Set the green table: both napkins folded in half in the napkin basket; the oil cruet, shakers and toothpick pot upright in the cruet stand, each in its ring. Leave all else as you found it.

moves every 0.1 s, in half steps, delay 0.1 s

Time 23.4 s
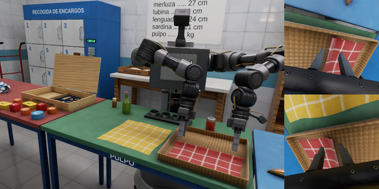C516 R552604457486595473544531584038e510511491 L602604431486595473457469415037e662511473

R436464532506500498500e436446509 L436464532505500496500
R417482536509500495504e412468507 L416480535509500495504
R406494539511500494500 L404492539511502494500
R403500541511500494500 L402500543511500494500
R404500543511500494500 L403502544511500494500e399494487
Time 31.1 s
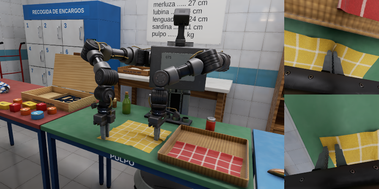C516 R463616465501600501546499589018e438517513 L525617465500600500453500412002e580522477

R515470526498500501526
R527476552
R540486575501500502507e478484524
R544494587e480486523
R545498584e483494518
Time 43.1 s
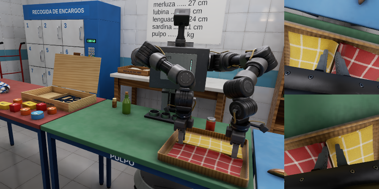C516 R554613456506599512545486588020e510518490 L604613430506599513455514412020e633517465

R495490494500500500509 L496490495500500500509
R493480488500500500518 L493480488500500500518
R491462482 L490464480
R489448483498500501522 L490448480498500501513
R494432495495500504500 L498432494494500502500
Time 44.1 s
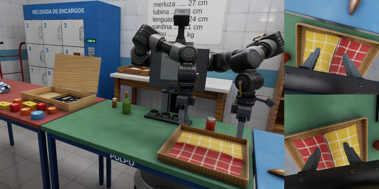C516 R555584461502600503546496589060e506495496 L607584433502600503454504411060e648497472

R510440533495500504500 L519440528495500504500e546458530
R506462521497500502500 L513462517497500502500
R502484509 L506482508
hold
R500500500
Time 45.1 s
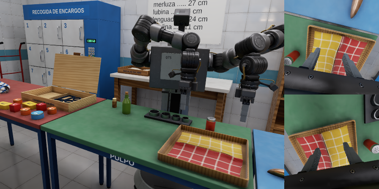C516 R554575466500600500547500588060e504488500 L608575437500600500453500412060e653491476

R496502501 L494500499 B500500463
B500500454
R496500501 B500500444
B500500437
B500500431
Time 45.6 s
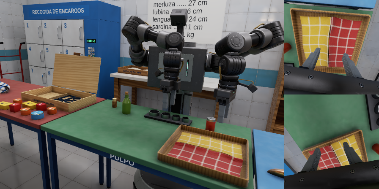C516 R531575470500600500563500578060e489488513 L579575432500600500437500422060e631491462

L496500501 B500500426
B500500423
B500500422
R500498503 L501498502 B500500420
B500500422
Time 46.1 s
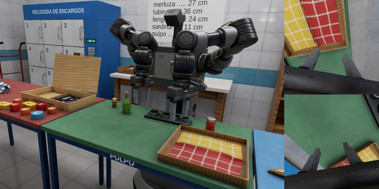C516 R499575485500600500582500557060e470488539 L533575435500600500418500443060e591491449

B500500424
B500500427
B500500434
R502500499 B500500440
B500500450
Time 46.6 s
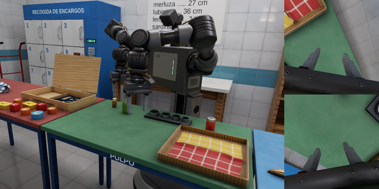C516 R474575507500600500594500533060e460488566 L494575449500600500406500467060e554491447

L503500498 B500500459
B500500468
R503500498 L503500498 B500500478
B500500489
R503500498 L504500499 B497500500
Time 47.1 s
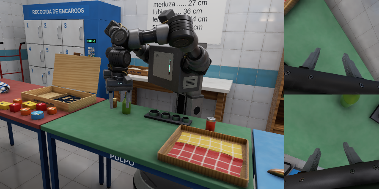C516 R466575517500600500597500523060e459488577 L480575458500600500403500477060e539491449

B488500512
L504498499 B475499526
L508494501 B463499538
B453498547
R510494503 L510494503 B445497555
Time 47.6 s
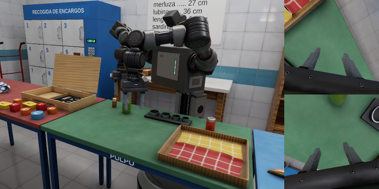C516 R487575515500600500594500533060e473488574 L507575457500600500406501467060e567491455

B440497561
B437496563
B435496565
B436496563
B441497557
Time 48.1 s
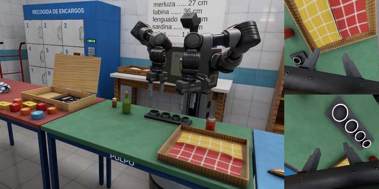C516 R535575518500600500584500554060e507488572 L568575466500600500416500446060e627491479

B446497553
B456498544
B466498533
R492504496 L492504496 B477499522
B490499509
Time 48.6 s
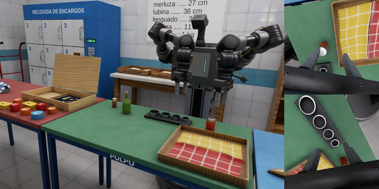C516 R565574527500600499574501567060e529488575 L606574481499600500426500433060e661491502

L490502497
R492504496
hold
hold
hold
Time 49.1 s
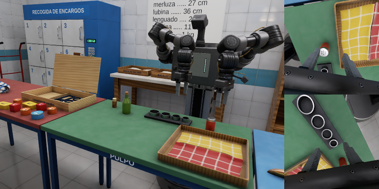C516 R564575526500600500574500567060e529488576 L605575481500600500426500433060e661491502

hold
hold
R486500508 L495512509500500500507 B500500500
R474500522 L493526520500500500512
R452498542500502500500 L488548537500502500500
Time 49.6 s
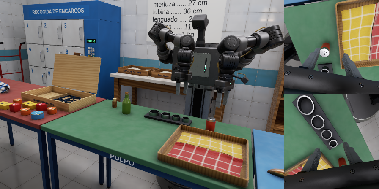C516 R562575528500600500574500567060e526487577 L605577483500600500426500433072e661493502

R433500557500504500500 L481564550
R420500567 L479566551500502500500
R415500570502504499500e411488558 L483554543
R415500570 L491534527500502500500
R415498573500504500500 L497516515
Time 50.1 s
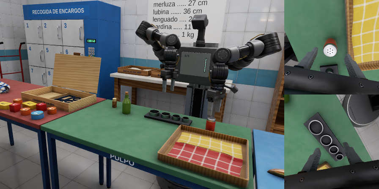C516 R542575545500600500576500565060e503485590 L601592494500600500425500434072e657501499

R413498574500504500500 L499504506
R412500573501504502500e426496577
R414500571501504502500e435496580
R418500571e438502583 L500500500
R421500568502504499500e443506584
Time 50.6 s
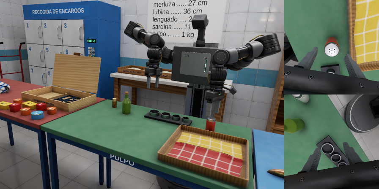C516 R519575564500600499578501562060e484485611 L600592494500600500424500435072e657501499

R426500562
R443500547 L500500500
R463500531501502502500
R484500515
hold
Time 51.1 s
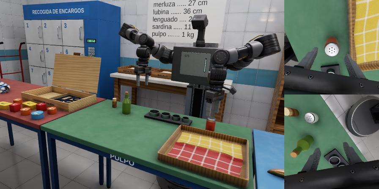C516 R506575575500600500580500560060e475487625 L600592495500600500424500435072e657501499

hold
hold
L498510501
L497522500
L499540498
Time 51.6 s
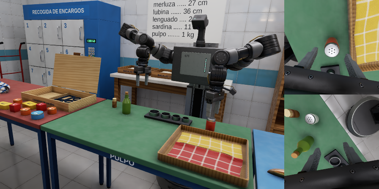C516 R506575575500600500580500560060e475487625 L600595494500600500424500435072e657503498

L499552498e490528493
L500558500e485530494
L498552501
L498540501
L500524500
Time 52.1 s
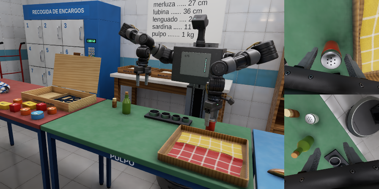C516 R506575575500600500580500560060e475487625 L600608494500600500424500435072e654511496

hold
L501502502
hold
L500500500500500500462
hold
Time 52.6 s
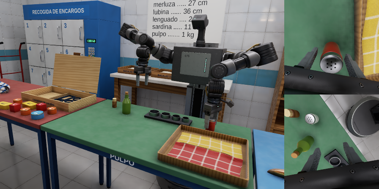C516 R506575575500600500580500560060e475487625 L600609494500600500424500435072e654511496

hold
hold
hold
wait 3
L495486504
L489472509500498500500
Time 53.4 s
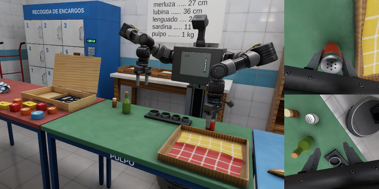C516 R506575575500600500580500560060e475487625 L600609494500600500424500435047e654511496

L469456522500492500500
L448446535500488500500
L428448548500486500500
L416456555499484498500
L406470562500482500500e409482529
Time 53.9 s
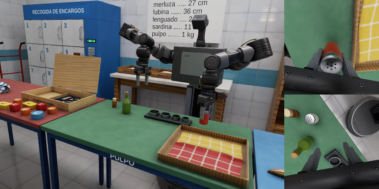C516 R506575575500600500580500560060e475487625 L587598503500600500431500428047e641505500

L406482562500482500500e407490533
L405492563500482500500e405500537
L405498563500482500500e408510541
L403500564500482503500e407508549
L406500565500482503500e408494561
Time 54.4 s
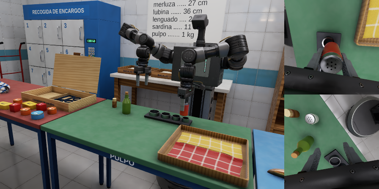C516 R506575575500600500580500560060e475487625 L562594519501600500444501417047e616505511

R500498500 L415504557500484500500e418496561
L430508546500486500500e433506551
L455512530498490501500
L477512515
L494508505501498502500
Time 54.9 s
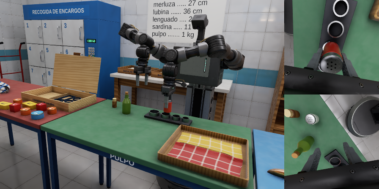C516 R506575575500600500580500560060e475487625 L544597531501600499454500411047e601506522

hold
hold
hold
L500500500
L500504500
L500508500
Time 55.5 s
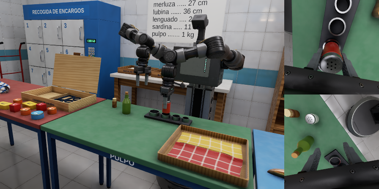C516 R506575575500600500580500560060e475487625 L544597531500600500455500411047e601507522

L500510500
L500508500
L500508500
L500510500
L500510500
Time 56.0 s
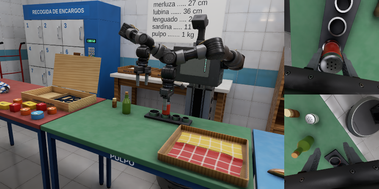C516 R506575575500600500580500560060e475487625 L544600531500600500455500411047e600509522

L500510500
L500510500
L500510500
L500510500
L502510499
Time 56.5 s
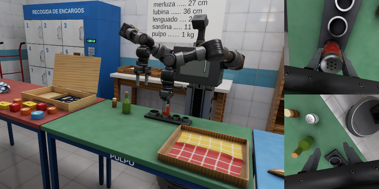C516 R506575575500600500580500560060e475487625 L544603531500600500455500411047e600511522

L503510500
L501508502
L500504500
hold
hold
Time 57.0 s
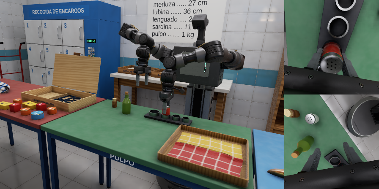C516 R506575575500600500580500560060e475487625 L544605531500600500455500411047e600512522

L500502500500500500525
hold
hold
hold
hold
hold
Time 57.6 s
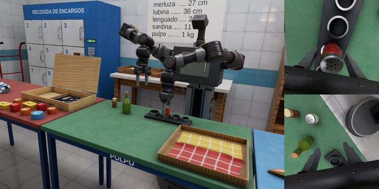C516 R506575575500600500580500560060e475487625 L544606531500600500455500411072e600512522

L500484500
L500464500
L501440502
L501426502
L500434500
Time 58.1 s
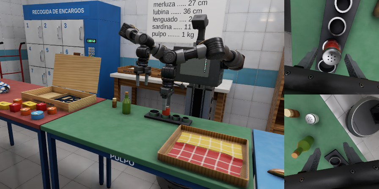C516 R506575575500600500580500560060e475487625 L544594531500600500455500411072e601505522

L500454500e506464511
L500476500
hold
hold
hold
B497500505
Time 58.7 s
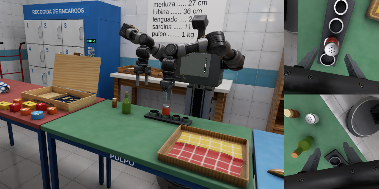C516 R506575575500600500580500560060e475487625 L544588531500600500455500411072e602500524

B491500517
B484500529
B483500531
B490500519
hold
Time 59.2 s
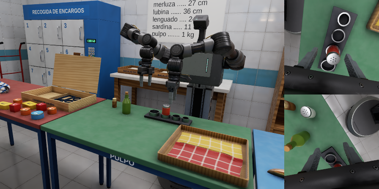C516 R515574572500600500575500566060e480487619 L556588531500600500462500408072e615500528

hold
hold
hold
hold
hold
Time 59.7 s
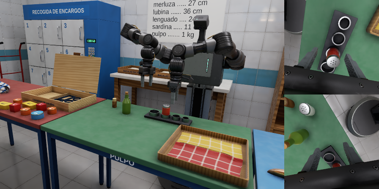C516 R514575572500600500575500566060e480487619 L555588531500600500462500408072e614500528

hold
hold
hold
hold
R489506506 L516496498500498500500
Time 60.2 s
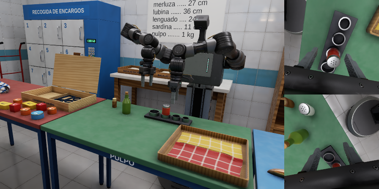C516 R514575572500600500575500566060e480487619 L555588531500600500462500408072e614500528

R472516509500500500503 L534494494500496500500
R447530516500502500500 L558490491500494500500
R429540522 L583484487500490500500e577480459
R418546528500502500500 L599480484500488500500e590462463
R412548530500502500500 L606478484500488500500e597460469
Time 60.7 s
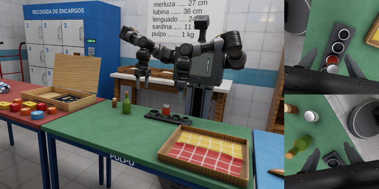C516 R502582575500600500575500566063e473495627 L569586529500600500467500406072e630496520

R412548530498504501500 L609480484500488500500e602470469
R419544527 L609482484502488499500e604482471
R439534519 L609480484502488499500e606484477
R460522513 L611480483502488499500e606484484
R482508506 L611480483502488499500
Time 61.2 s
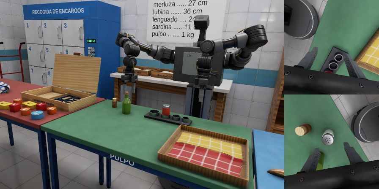C516 R482593582500600500577500564063e467503638 L597580525499600500478500403072e658490513

R494502502 L611480483500488500500
L602480485500488500500
L592482485500488497500e594484514
L570488489500492497500e567474522
L545492493e543480517
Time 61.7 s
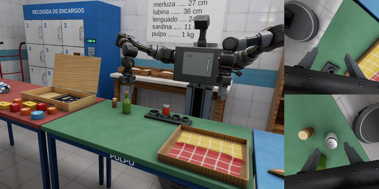C516 R481594582500600500577500564063e466503638 L624576521499600500488500401072e684486515

L520494497500498500500
R500500500
L502500499
hold
R500500500
